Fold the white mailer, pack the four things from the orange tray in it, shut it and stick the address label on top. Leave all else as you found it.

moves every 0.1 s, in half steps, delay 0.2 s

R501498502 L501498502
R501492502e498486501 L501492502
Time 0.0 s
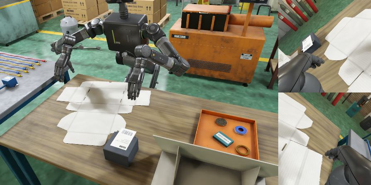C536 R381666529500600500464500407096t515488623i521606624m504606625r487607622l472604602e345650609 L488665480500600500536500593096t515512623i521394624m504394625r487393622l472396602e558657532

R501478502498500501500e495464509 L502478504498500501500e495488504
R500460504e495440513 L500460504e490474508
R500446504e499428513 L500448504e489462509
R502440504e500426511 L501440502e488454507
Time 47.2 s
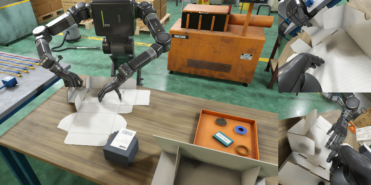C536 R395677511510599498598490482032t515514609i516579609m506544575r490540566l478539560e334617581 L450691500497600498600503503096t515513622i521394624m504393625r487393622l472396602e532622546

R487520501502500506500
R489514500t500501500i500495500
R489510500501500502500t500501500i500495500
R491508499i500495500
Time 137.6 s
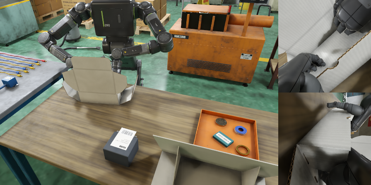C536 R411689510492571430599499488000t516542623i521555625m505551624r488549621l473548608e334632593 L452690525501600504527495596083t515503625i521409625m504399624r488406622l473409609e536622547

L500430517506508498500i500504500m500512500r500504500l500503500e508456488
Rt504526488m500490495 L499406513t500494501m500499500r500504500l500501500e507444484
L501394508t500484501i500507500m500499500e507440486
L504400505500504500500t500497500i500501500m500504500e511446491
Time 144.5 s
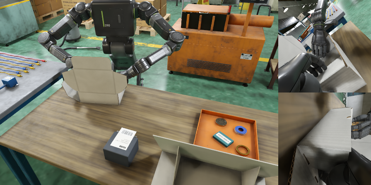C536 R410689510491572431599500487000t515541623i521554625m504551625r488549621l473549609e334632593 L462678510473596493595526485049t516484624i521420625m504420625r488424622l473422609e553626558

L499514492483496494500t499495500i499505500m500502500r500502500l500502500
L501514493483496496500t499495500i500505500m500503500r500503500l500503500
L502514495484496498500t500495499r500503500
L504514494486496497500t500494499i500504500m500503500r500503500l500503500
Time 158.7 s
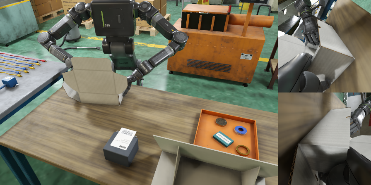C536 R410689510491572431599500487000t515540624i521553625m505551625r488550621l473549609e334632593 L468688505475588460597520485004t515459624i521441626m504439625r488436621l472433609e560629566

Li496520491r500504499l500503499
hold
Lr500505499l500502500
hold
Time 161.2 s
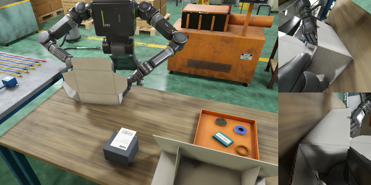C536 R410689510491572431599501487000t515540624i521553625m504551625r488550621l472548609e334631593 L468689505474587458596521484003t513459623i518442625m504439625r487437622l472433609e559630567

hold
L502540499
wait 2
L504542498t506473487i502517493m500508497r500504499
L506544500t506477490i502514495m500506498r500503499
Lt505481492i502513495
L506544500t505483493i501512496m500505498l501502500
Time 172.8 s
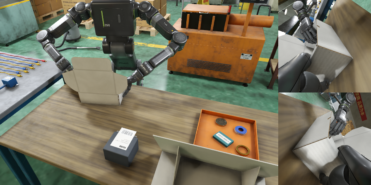C536 R407688513512587453597479485008t514538621i520560624m504562623r487563621l472565609e331629594 L468689505475588459597521485004t512459623i521441626m504438625r487436622l472433610e559631567

Rt506518493r501494498l501497499
R503516497t506519492i500490496
R501520497t506520492i500490496m500496499
R501522497t506520492i500489496
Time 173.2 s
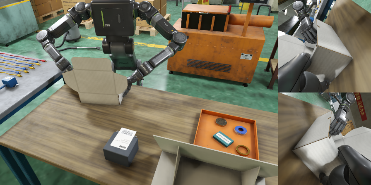C536 R407688513512587453597479485006t514539621i521559623m505561623r488562621l473565609e331629594 L468689505475588459597521485004t512459623i521441626m504438625r487436622l472433610e559631567

R502524499t504522489r500497499l500499500
R504528498t504523489i499490496
R504530498
R504532498
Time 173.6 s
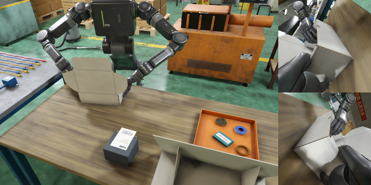C536 R407688513512587453597479485004t514541620i521558623m504561623r487562621l473566609e331629594 L468689505475588459597521485004t512459623i521441626m504438625r487436622l472433610e559631567

R504536498
hold
R503536497
hold
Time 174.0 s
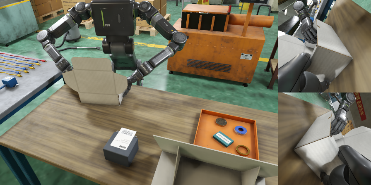C536 R407688513512587453596479485003t513541620i520558623m504561623r487563621l472566609e332630594 L468689505475588459597521485004t512459623i521441626m504438625r487436622l472433610e559631567

hold
R501538497t505519492i500491497m500498499r501497499
R497540499t504514495i500494498m500499499l500498500
R497540499503500501500t504510497i500496499m500500499r500498500
Rt504507498i500497499m500501500r500499500l500498500
Rt503506499i500498500
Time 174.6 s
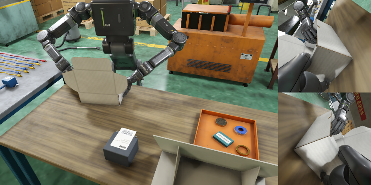C536 R407688513512588453596479484004t513541620i520559623m504562623r488563621l472567609e332630594 L468689505475588459597521485004t512459623i521441626m504438625r487436622l472433610e559631567

Rt503505499m500501501
Rt503504499i500499500
hold
Rt503503499
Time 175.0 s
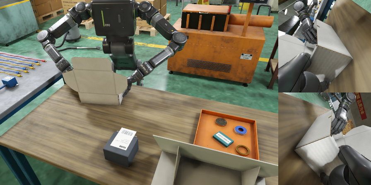C536 R407689513512588454596479484007t513540621i521559624m504563624r488563621l472566609e332630594 L468689505475588459597521485004t512459623i521441626m504438625r487436622l472433610e559631567

Rt503504499i500498499m500499500l500499500
R497528499t501502500i500499500r500499500
R496524500t499500500i500501500m500501500r500501500l500501500e501502502
R496518500t500499500i500502500m500502500r500502500l500502500
R497512499t500498500i500502500m500503500r500503500l500502500
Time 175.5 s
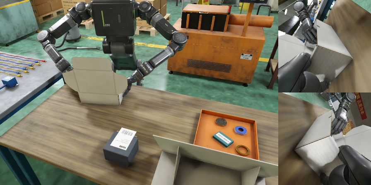C536 R407689513512588454596479484008t513538621i521560624m504563624r488563621l472566609e332630594 L468689505475588459597521485004t512459623i521441626m504438625r487436622l472433610e559631567

R497506499t500498500i500503500m500503500r500503500l500503500
R497502499m500501500l500502500
R497496499t501497500i500502500r500502500l500503500
R497494499t502493502i500503501m500501501
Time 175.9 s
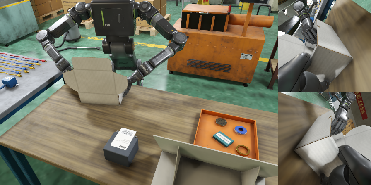C536 R407689513511588454597479484013t512536621i521563624m504566624r488567621l472570609e331629594 L468689505475588459597521485004t512459623i521441626m504438625r487436622l472433610e559630567

R499494498t502492502i500504501m500502501l500501500
Rt501493502i500503501r500501500
Ri500502501
Rt501497501
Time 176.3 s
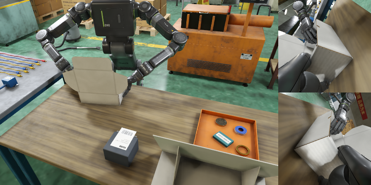C536 R406688513511588454597479484025t514527624i521567625m504567625r488569621l472571609e331628594 L468689505474588459597521485004t512459623i521441626m504438625r487436622l472433610e559630567

Rm500501501
Ri500501500
Rt500502500i500497500m500498500r500498500l500497500
Rt500504500i500495500m500494500r500495500l500495500
Rt500504500i500495500l500495500
Rt500504500i500494500m500495500r500495500l500500499
Rt500503500i500494500m500494500r500501500l500501500
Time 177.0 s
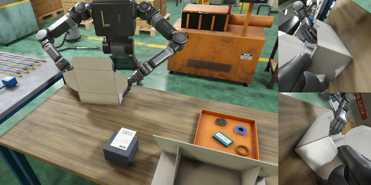C536 R406688513512588454597479485021t515528624i521564626m504564626r488566622l472569610e331628594 L468689505474588459597521485004t512459623i521441626m504438625r487436622l472433610e559630567

Rt500503501i500494500m500499500
Rt500503500i500499499
Rt500504500m500501499
Rt500505500
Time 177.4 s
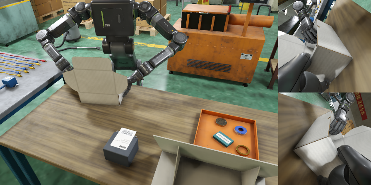C536 R407688513512588454597479485014t515532625i521560626m504562626r488566622l472569609e331628594 L468689505475588459597521485004t512459623i521441626m504438625r487436622l472433610e559630567

Rt500505500i500499500
Rt500505500i501500500
Rt500505500i500499500
Rt500505500i500499500
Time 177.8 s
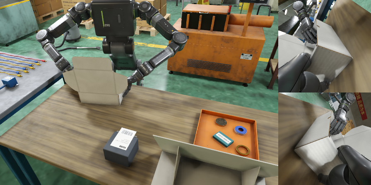C536 R406688513512588454597479484010t515538625i521561626m504563626r488566622l472569610e331628594 L468689505474588459597521485004t512459623i521441626m504438625r487436622l472433610e559630567

Rt500506498i499495499m500497499r500499500l500499500
Rt502519491i499488496m500493497r500497499l500498500
Rt504531483i499481493m500489496r500495499l500497499
Rt505534480i499480491m500489495l500497499
Rt505533481i499480491r500496499
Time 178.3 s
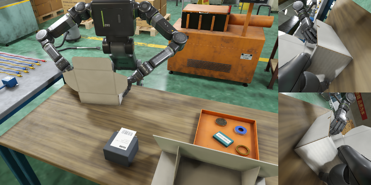C536 R406688513511588454597480485004t515542624i520560625m504562625r487565621l472568609e331628594 L468689505474588459597521485004t512459623i521441626m504438625r487436622l472433610e559630567

Rr501495499
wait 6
R501504497
R499508498
R499508498
R499510498
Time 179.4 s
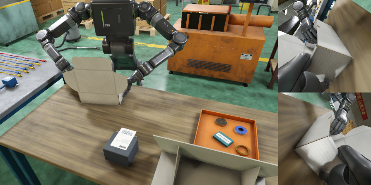C536 R406688513511588454597479485004t515542624i520559625m503562625r488564622l472568609e331629594 L468689505475588459597521485004t512459623i521441626m504438625r487436622l472433610e559630567

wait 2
R499514498
R499516498
R499520498
R499524498
R499526498
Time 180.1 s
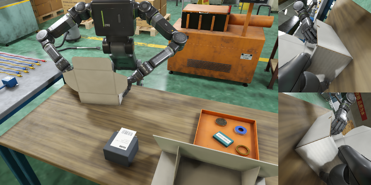C536 R406688513512588453597479485003t514542623i519559625m503562625r488564622l472568609e331629595 L468689505475588459597521485004t512459623i521441626m504438625r487436622l472433610e559630567

R499530498
R499532498
R499536498
R499538498
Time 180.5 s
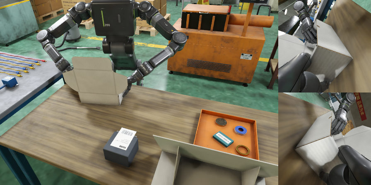C536 R406689513512587453596479485003t514542623i519559625m503562624r488564622l472568609e331629595 L468689505475588459597521485004t512459623i521441626m504438625r487436622l472433610e559631567

R499542498
hold
hold
hold
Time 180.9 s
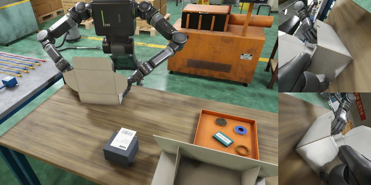C536 R406689513512587453596478485003t514542623i519559625m503561624r488564622l472568609e332630595 L468689505475588459597521485004t512459623i521441626m504438625r487436622l472433610e558631567

R496542500t505528486i501484494m501492497r500496499
R496544500t504524489i501487495m501493498r500497499
Rt504520491i500488496m501494498l501499500
R496544500t503518493i499490497m500495499
Rt503516494i500490497r500498499
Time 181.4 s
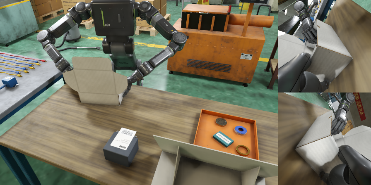C536 R406689513512587453596478484004t514542623i521560625m504562625r488564622l472568609e332630595 L468689505475588459597521485004t512459623i521441626m504438625r487436622l472433610e558631567

Rt503515494i500491497l500499500
Rt503514495m501495498
Rr500499500
R496542500t502510497i500494498m500497499
R496536500t501503499i500498500m500499500l500499500
R496530500t500499500i500501500m499500500r500500499l500501500
R496524500t500499500i500501500m500501500r500501500l500502500
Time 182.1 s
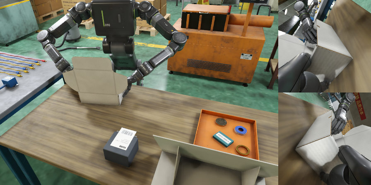C536 R406689513512588454596478484005t513541623i521560625m504563625r488565622l472569609e332630595 L468689505475588459597521485004t512459623i521441626m504438625r487436622l472433610e558631567

R496516500t500499500i500502500m500502500r500502500l500503500
R495510498t500498500i500502500m500503500r500503500l500503500
R495504498t501492500i500506500m500506500r500506500l500505500
R497498499t501488501i500508500m500506500r500506500l500505500
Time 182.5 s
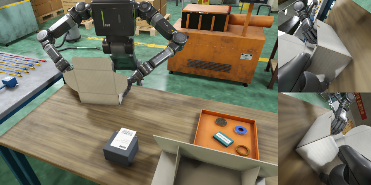C536 R406689513512588454596479484010t513539623i521563626m504565625r488567621l472572609e331629595 L468689505475588459597521485004t512459623i521441626m504438625r487436622l472433610e559631567

R497494499t501489501i500508500m500503500r500503500l500503500
Ri500506499m500499500r500499500l500499500
Rt501497500r500497500l500497500
R502500499i500501500r500497500l500496500
